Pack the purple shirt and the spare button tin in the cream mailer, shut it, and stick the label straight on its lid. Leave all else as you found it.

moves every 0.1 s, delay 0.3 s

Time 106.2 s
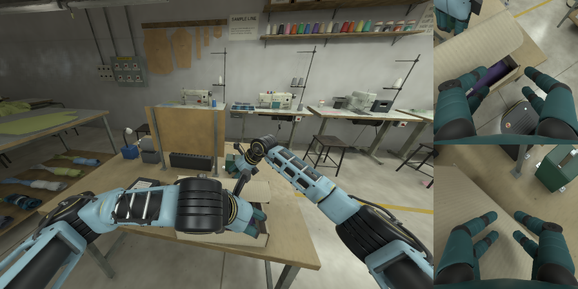C528 R521606376468587539578500562024t518480631i519520631m481520631r481480631e579577292 L518587314545574550574500433056t519536631i519464631m481464631r481536631e424575300

R499503494 L498521499502501498500
Rr500496501 L500520499502500498500
L500514499
Rr500495501 L500508499501500499500
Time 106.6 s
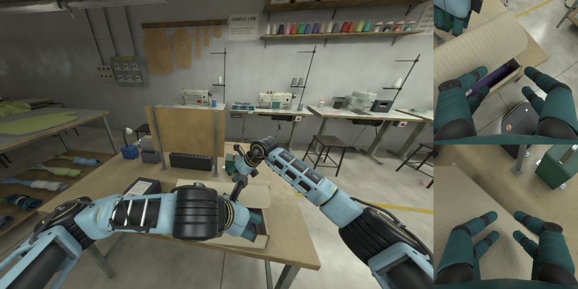C528 R521607374469586540580500560024t518480631i519520631m481520631r481481631e581578292 L517592315547573550573500432055t519536631i519464631m481464631r481536631e421578298

R500500498 Li500499500
L500501499
hold
Rr500495502
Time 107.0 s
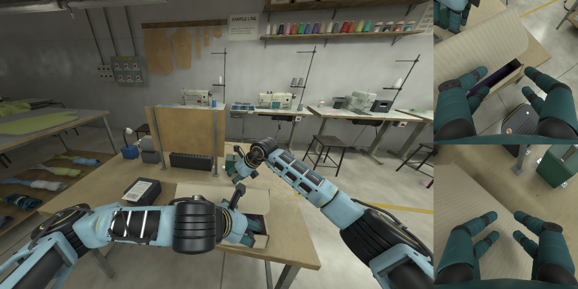C528 R521608373470587540580500560024t518480631i519520631m481520631r481481631e581579291 L517597315548571552573500432055t519536631i519464631m481464631r481536631e419582297

R500500497 L500502498
R501501496500501500500 L499507495500501500500
R501502494500502500500r500494501 L498513493500502500500e493504496
R502502494r500494501 L497516492e491505495
R501503494 L498517493500502500500
